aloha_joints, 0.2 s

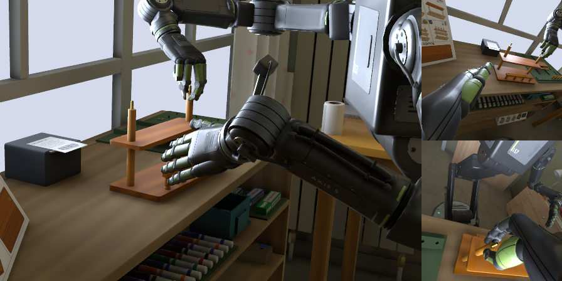R joints 83 53 -79 81 125 -105 -100, 421 -269 171, -5 4 -100, -70 71 7, 8, tips 15 35 124, 24 57 125, 6 59 126, -9 40 61, -21 40 55. L joints -5 51 11 122 103 -72 21, 336 201 158, -34 -75 -57, -93 37 7, 28, tips 56 -104 74, 26 -141 100, 4 -153 102, -18 -145 97, -40 -123 85. Torso joints 384. Base. Camera 372 1247 469, 0 -97 -26, -100 -1 6
[-0.094, 0.892, 0.193, 2.123, 1.795, -1.252, 0.361, 0.29, 0.056, -0.104, 0.074, 0.026, -0.141, 0.100, 0.004, -0.153, 0.102, -0.018, -0.145, 0.097, -0.040, -0.123, 0.085, 1.442, 0.920, -1.382, 1.416, 2.179, -1.824, -1.744, 0.08, 0.015, 0.035, 0.124, 0.024, 0.057, 0.125, 0.006, 0.059, 0.126, -0.009, 0.040, 0.061, -0.021, 0.040, 0.055, 0.384, 0.000, 0.000, 0.000]

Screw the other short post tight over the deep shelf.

[-0.094, 0.892, 0.192, 2.124, 1.794, -1.251, 0.362, 0.29, 0.056, -0.104, 0.075, 0.027, -0.144, 0.096, 0.004, -0.152, 0.103, -0.018, -0.145, 0.097, -0.040, -0.124, 0.084, 1.442, 0.927, -1.381, 1.425, 2.175, -1.813, -1.729, 0.00, 0.015, 0.042, 0.122, 0.023, 0.053, 0.124, 0.006, 0.053, 0.123, -0.009, 0.040, 0.058, -0.021, 0.040, 0.053, 0.384, 0.000, 0.000, 0.000]
